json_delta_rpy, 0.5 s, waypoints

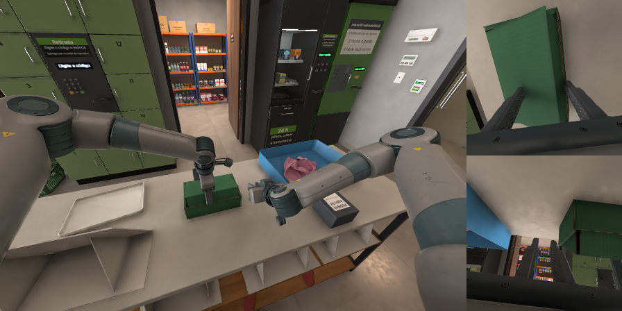R 616 -190 117, 82 8 -56, -8 100 2, 24. L 627 12 103, 24 3 -97, -96 -10 -24, 85. Base. Camera 143 -17 613, 82 -14 -56, -17 -99 0

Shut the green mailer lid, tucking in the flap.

{"right": {"position": {"x": 0.2, "y": 0.1, "z": -0.2}}, "left": {"position": {"x": -14.3, "y": -2.4, "z": -14.2}, "rotation": {"roll": -2.3, "pitch": 21.0, "yaw": -0.3}, "grip": 0.78}}
